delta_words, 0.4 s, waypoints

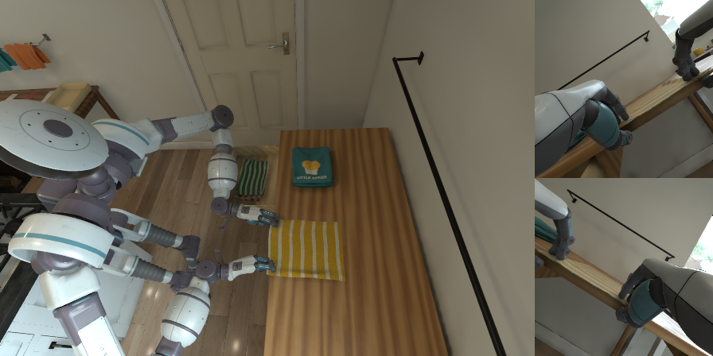R -128 1102 329, 71 70 4, 70 -71 3, 20, tips 22 39 153, 30 78 155, 6 80 155. L -111 1103 529, 70 70 -14, -69 71 14, 25, tips 22 -36 153, 30 -80 155, 6 -81 155. Base. Camera 1886, -10 81 58, 99 12 0

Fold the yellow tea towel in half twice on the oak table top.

R left 5 down 2 away 1 tipright 9 close 4t500504499i500496499m500498499 L left 5 down 2 tipnear 2 tipright 9 close 8t500495499i500504499m500504500 B500500500
